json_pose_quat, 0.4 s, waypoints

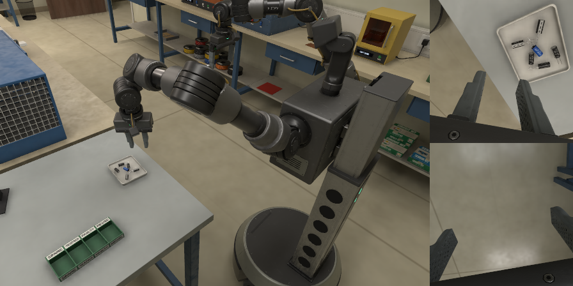R 526 23 1081, 0 0 -100, 0 100 0, 110. L 435 535 965, 6 -11 -99, 71 70 -3, 37. Base. Camera -243 949 1585, 50 -60 -62, -74 -67 5
{"right": {"position": [0.526, 0.023, 1.081], "rotation": [0.000, 0.000, 1.000, 0.000], "gripper": 0.110}, "left": {"position": [0.435, 0.535, 0.965], "rotation": [0.051, 0.382, 0.922, -0.038], "gripper": 0.037}, "base": [0.000, 0.000, 0.000]}

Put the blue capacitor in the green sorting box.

{"right": {"position": [0.527, 0.023, 1.080]}, "left": {"position": [0.460, 0.579, 0.906], "rotation": [0.079, 0.607, 0.788, -0.061], "gripper": 0.024}}
